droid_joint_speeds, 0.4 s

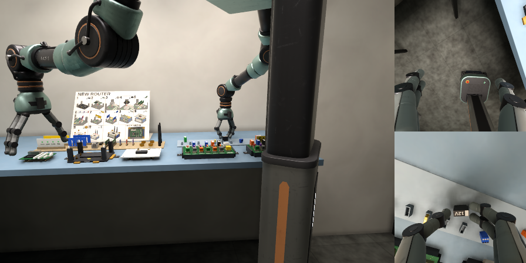R joints -12 41 65 48 -60 105, 298 -555 36, 1 0 -100, -55 -84 0, 34, tips 0 -26 145, 12 25 147, -12 25 147. L joints 24 0 69 0 -93 90, 545 237 155, 0 0 -100, 0 -100 0, 126, tips 0 75 145, 12 -74 147, -12 -74 147. Torso joints 937. Base. Camera -186 606 334, 48 -85 -21, -87 -49 -1

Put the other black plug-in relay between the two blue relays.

[0.02, -0.01, -0.03, -0.01, 0.01, -0.02, 0.83, 0.000, 0.006, -0.003, 0.000, -0.005, -0.003, 0.000, -0.004, -0.002, 0.00, 0.00, 0.00, 0.00, 0.00, 0.00, 0.00, 0.000, 0.000, 0.000, 0.000, 0.000, 0.000, 0.000, 0.000, 0.000, 0.000, 0.000, 0.000, 0.000]
